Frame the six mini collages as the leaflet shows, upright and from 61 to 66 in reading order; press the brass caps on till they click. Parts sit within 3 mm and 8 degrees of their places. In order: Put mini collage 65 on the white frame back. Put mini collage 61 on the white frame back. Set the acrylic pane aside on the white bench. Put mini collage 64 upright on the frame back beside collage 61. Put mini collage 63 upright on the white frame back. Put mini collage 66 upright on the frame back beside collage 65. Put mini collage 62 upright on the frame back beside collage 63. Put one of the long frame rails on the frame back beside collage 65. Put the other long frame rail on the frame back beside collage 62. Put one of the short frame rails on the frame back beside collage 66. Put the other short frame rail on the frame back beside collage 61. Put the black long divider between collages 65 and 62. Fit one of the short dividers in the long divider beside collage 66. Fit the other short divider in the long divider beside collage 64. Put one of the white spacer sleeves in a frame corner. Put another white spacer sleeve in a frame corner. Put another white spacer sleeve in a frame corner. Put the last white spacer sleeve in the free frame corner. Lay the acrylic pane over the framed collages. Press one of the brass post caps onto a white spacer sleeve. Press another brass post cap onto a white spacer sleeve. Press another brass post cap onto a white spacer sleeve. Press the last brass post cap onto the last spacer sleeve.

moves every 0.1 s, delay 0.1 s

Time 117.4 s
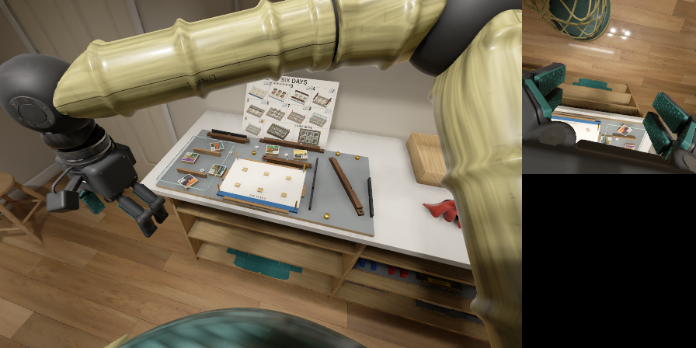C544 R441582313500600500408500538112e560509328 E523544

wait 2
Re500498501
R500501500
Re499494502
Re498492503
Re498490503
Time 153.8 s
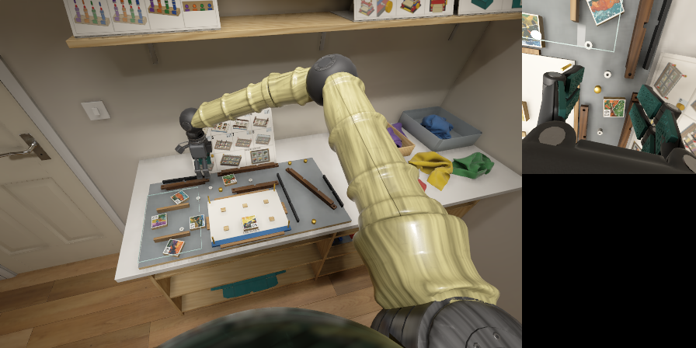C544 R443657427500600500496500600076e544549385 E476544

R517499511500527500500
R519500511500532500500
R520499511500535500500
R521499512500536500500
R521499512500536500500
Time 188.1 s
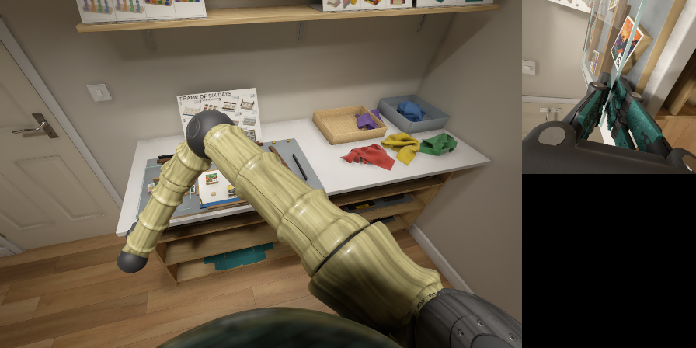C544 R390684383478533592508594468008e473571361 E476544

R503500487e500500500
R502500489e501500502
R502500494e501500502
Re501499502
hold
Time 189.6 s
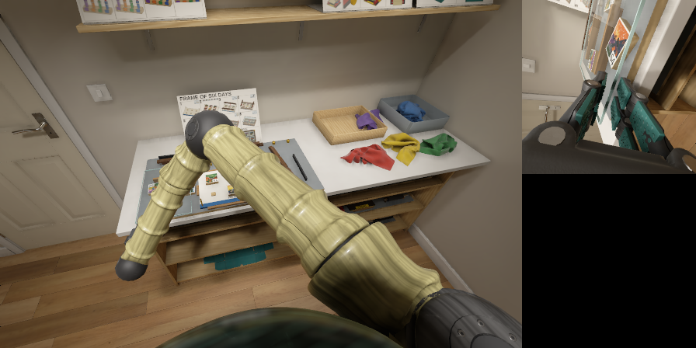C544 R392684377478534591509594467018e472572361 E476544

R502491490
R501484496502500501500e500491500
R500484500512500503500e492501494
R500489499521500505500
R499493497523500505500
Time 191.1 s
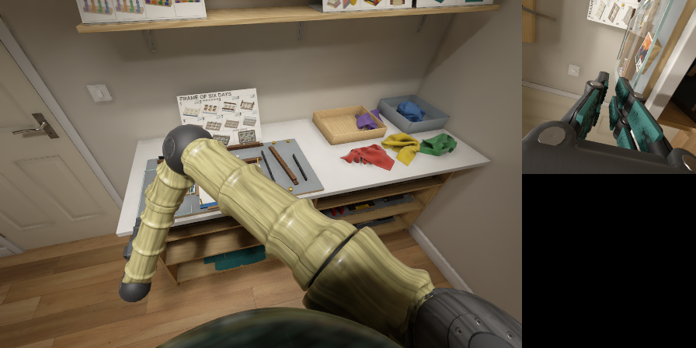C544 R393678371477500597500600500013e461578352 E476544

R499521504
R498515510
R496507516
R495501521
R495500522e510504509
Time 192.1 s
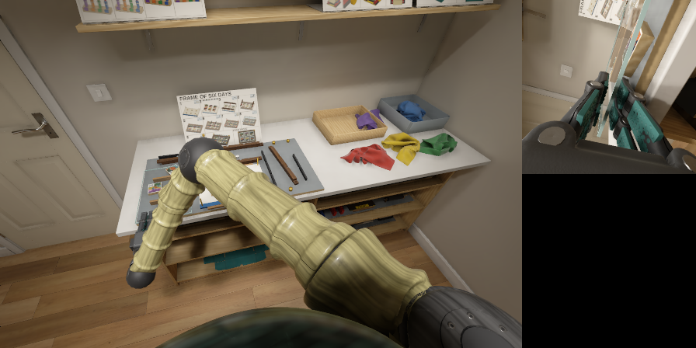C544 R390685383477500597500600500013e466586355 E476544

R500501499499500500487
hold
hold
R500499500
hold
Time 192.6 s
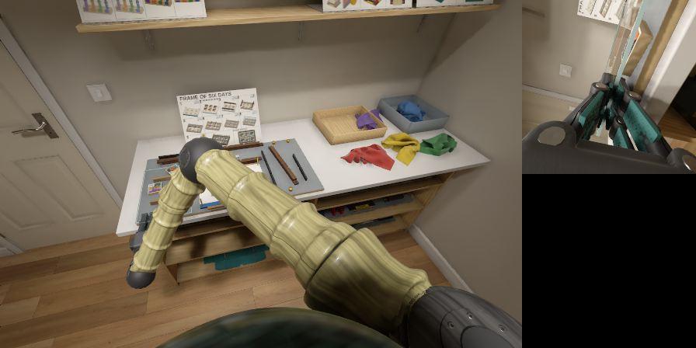C544 R390685383477501597500600499004e467586356 E476544

hold
hold
R500492500
R500483500
R502474500
R506469501e507475508
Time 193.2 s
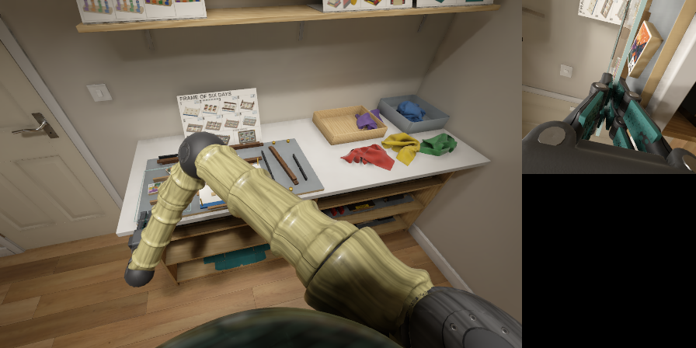C544 R390679383477502597500600497004e468580357 E476544

R516476504
R528487508
R540494511503500501500
R549498512e525492518
R552499513
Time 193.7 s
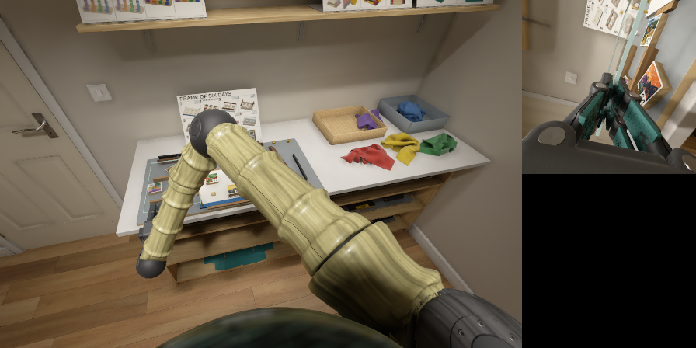C544 R410672388476501597499600498004e478571365 E476544

R554500514
R554499514e528493516
R554499514e530494516
R553499513502501501500e530496515
R553499513e530496514
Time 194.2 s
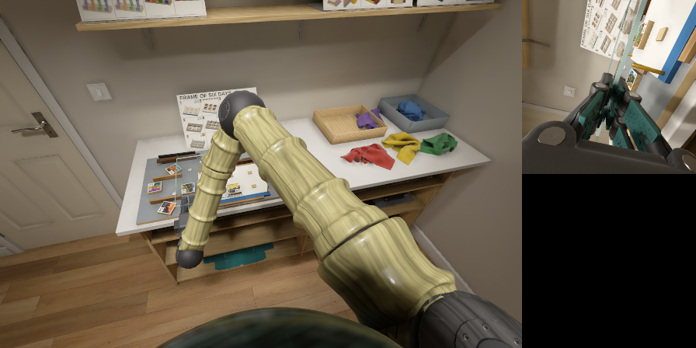C544 R438672395476501597498600498004e494565374 E476544

R553499514e530494513
R553499513501501500500
R553499513501501501500
R553499513e531497510
R553499512502501501500e530498509
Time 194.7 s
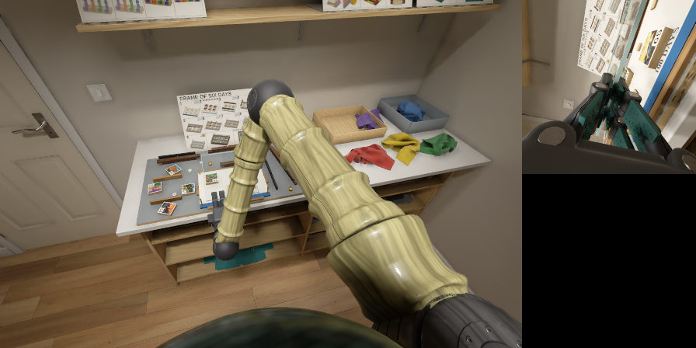C544 R464672402476501597497600498004e511561381 E476544

R554499512e530497508
R553499512e530497507
R554499511502501500500e532496507
R554499510502501501500e531497506
R554499510e531498505
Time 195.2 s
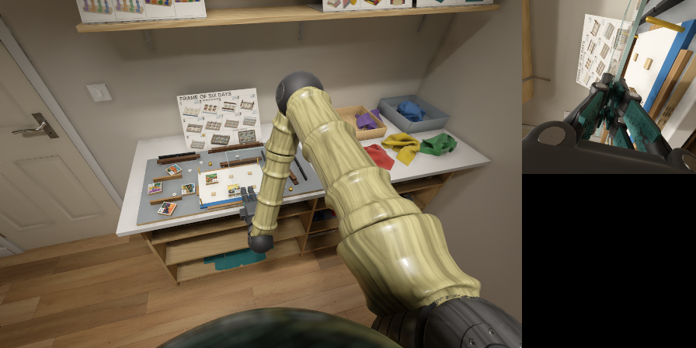C544 R493672408476501597495600498004e528558384 E476544

R553499510e530498504
R554499509502501500500e530499503
R553499508e529500502
R554499507503502501500e529501502
R554499506e530499502
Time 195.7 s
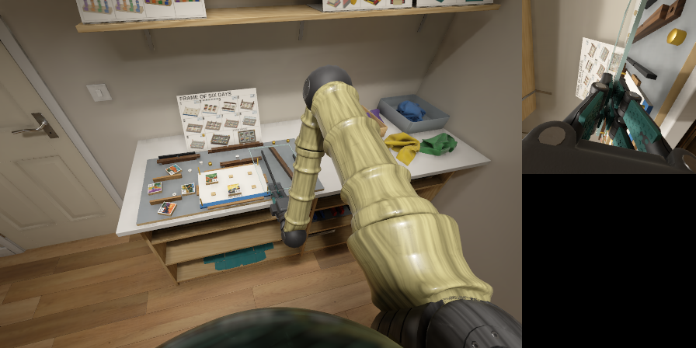C544 R525672413477499597494600499004e545556386 E476544

R554499506e531499501
R554498506e530498500
R554499505502501500500e531500499
R554499504502501501500
R555499504
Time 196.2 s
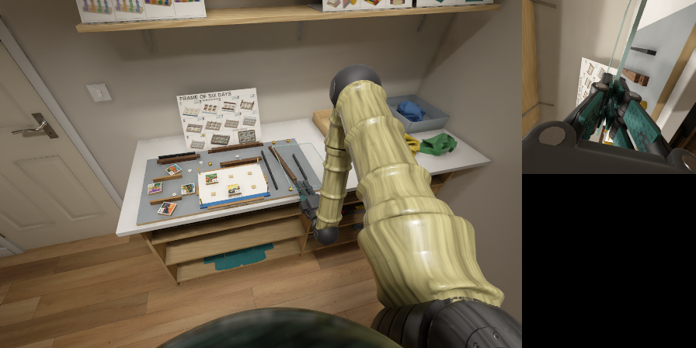C544 R551672416476499597493600499004e561555386 E476544

R554501505
R551506504e526508498
R547515503502501500500e528518498
R540523503
R526527502
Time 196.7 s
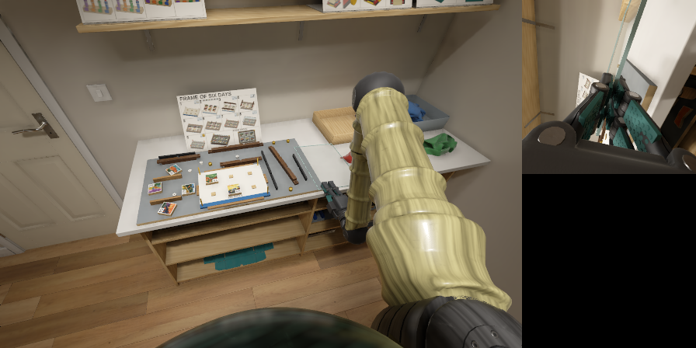C544 R577679418477498597492600500004e574562385 E476544

R512527501
R503521499
R500513498
R499505499
hold
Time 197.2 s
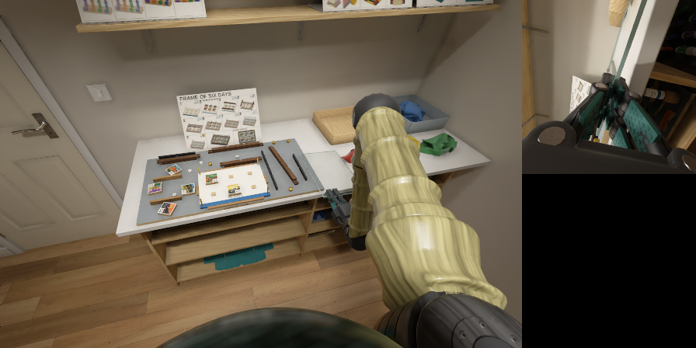C544 R581689419477498597492600500004e576573384 E476544

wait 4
R499498499
hold
R499498499502499500500
hold
hold
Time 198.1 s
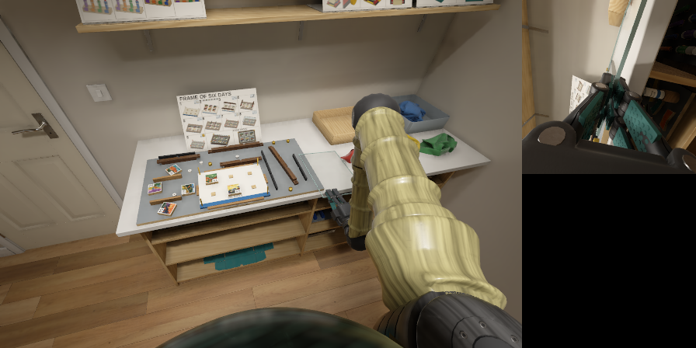C544 R581689418476498597492600500004e576573384 E476544

R500494501
R500490502502501500500
R501493504
R501498505
R501504505
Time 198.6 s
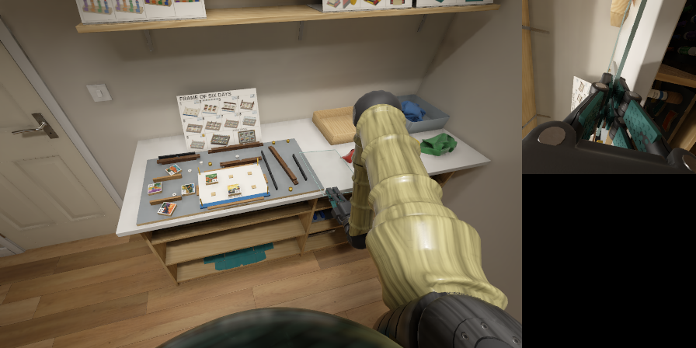C544 R581687420477498597492600500004e576571385 E476544

R500506503502501499500
R500504501
hold
hold
hold
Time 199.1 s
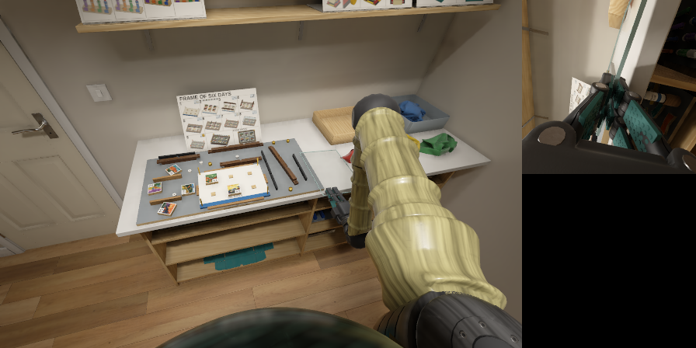C544 R581689421478498598492600501004e576573384 E476544

R499501499
R499504500e505505499
R500505500e505506499
R500504499e501504500
R499502499501500500500e500503500
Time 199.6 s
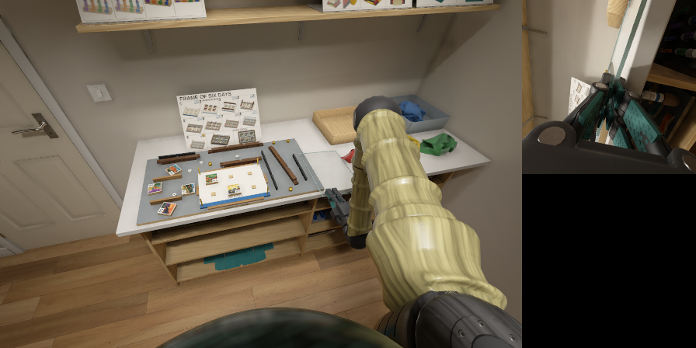C544 R581691421478497598492600501004e577575384 E476544

Re500501500
hold
hold
R500500496
R501500492
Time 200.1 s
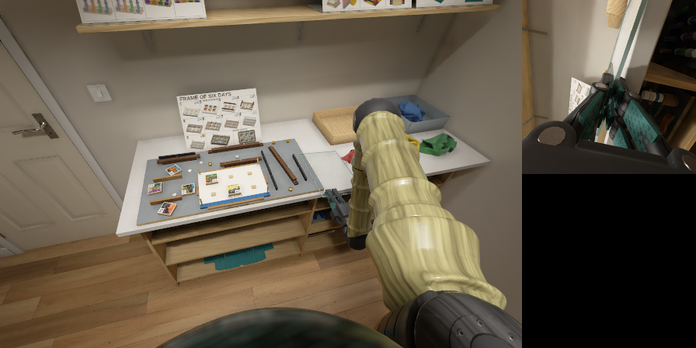C544 R581692421478497598492600501004e577575384 E476544

hold
R501500496499500500510
hold
hold
hold
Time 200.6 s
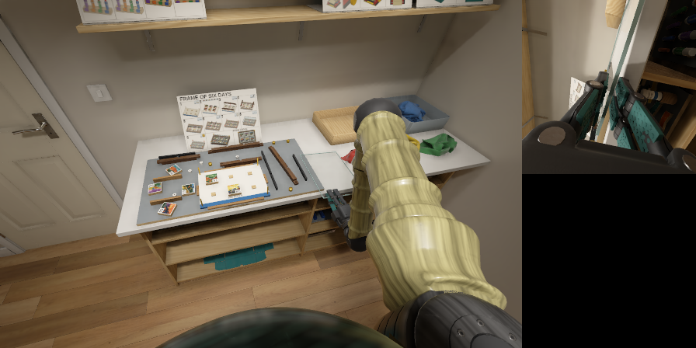C544 R582692419478498598491600500016e578575384 E476544

R499499498
R501499489
R504499479
R506499474
R505496476e517500496
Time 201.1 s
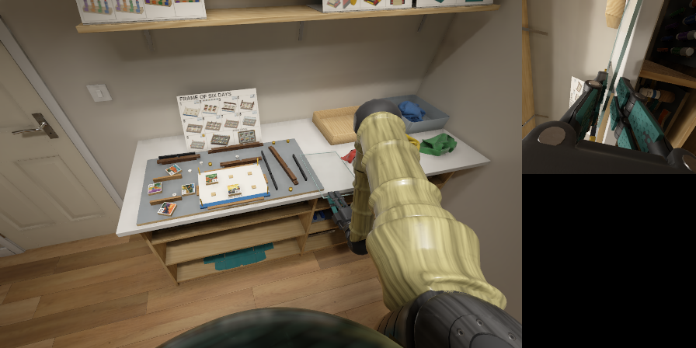C544 R583692413478498598492600500016e578576384 E476544

R504482484500501500500e533481492
R502467492499503500540
R501456498497510499540e534447487
R498453500495518499540e533441484
R496453499493523500540e522441484
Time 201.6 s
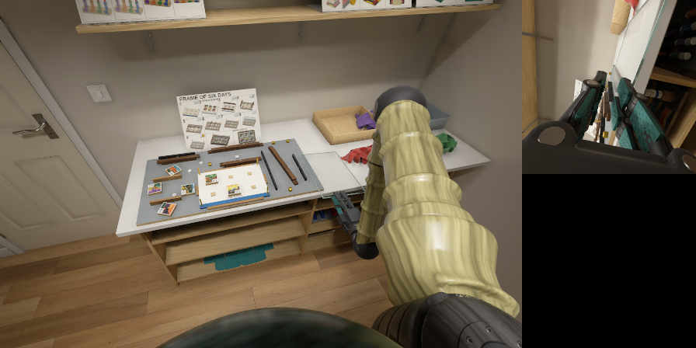C544 R585677407489502599492600497039e595556378 E476544

R489457499493525500522e510448487
R478468499492526500500e506464490
R468478499492527501500e501482495
R463489498492527503500
R460495497492528504500
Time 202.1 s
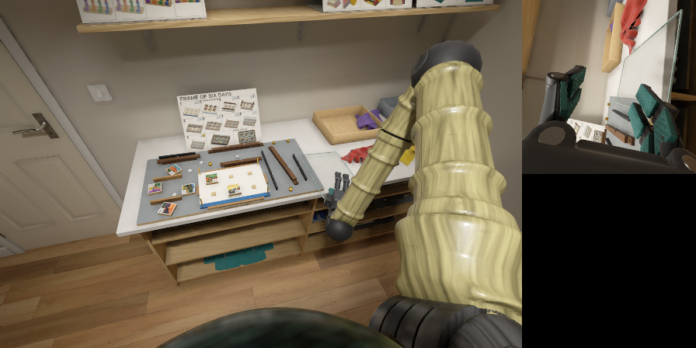C544 R575660407535516592487598487073e597540374 E476544

R460499497493528504500
R460500497493528505500e482519511
R462501497493529506500e472512512
R463500497494529507500e453497513
R461500497495529507500e442486511
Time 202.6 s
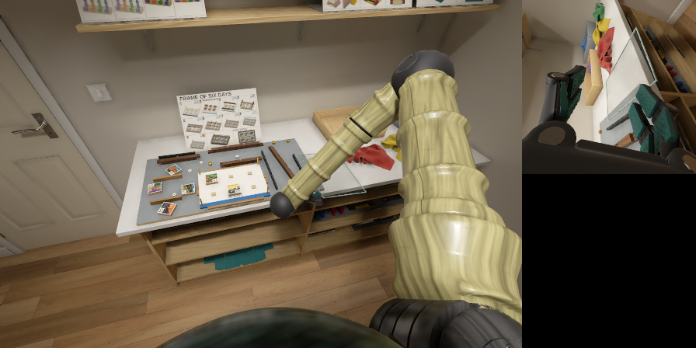C544 R554660405574533559470594485073e582545380 E476544

R459500496495530508500e440482508
R461500496496530509500e444481504
R463500497497530510500e458488502
R463501497498531510500e479502502
R463501497500531510500
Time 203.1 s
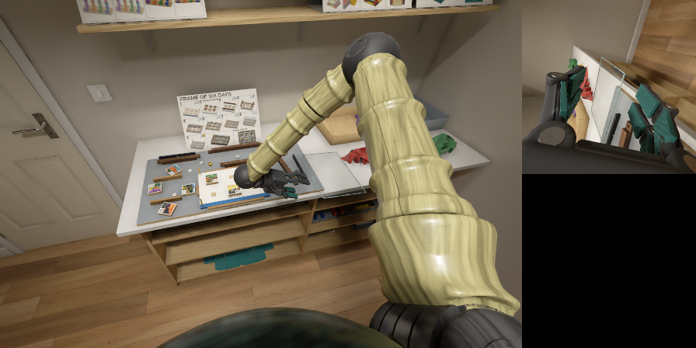C544 R535660403587548512452587500073e558539383 E476544

R463501497501531510500
R463501498502531510500
R463501497503531509500
R463501497503532509500
R464501498505531509500
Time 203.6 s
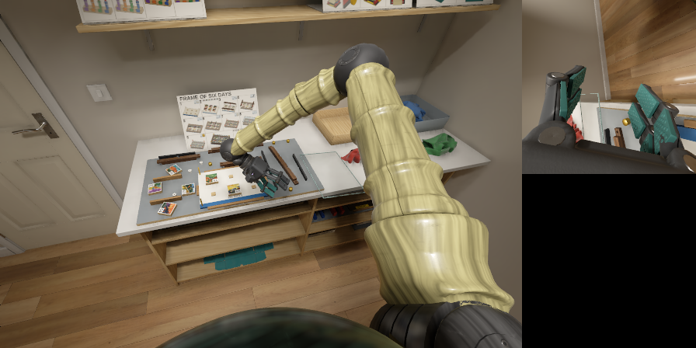C544 R514660400571563467446578532073e558546384 E476544

R464501498506531508500
R463501498507532507500
R463502498507532507500
R463502498508531506500e518511500
R464501498509531505500
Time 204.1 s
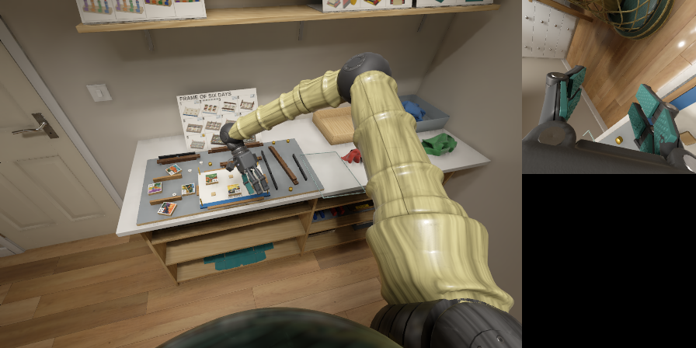C544 R494660399535576445464565567073e564550385 E476544

R463501499509532504500
R462501499510532503500
R462501499510531502500
R463501499510531501500
R463501499510531500500
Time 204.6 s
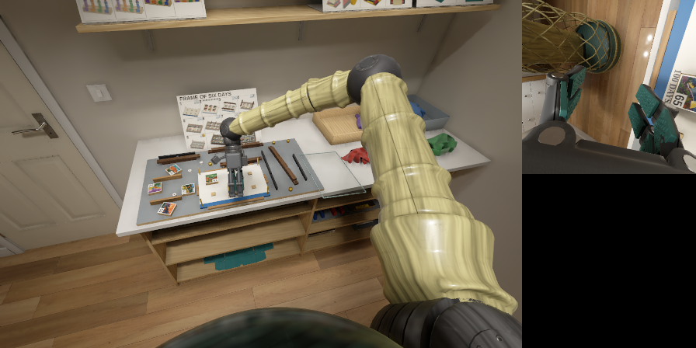C544 R474660398500586449506551586073e568548384 E476544

R463502499510531499500
R462501500509530497500e480477497
R461501499509530496500
R460500499509530496500
R461501499509530495500
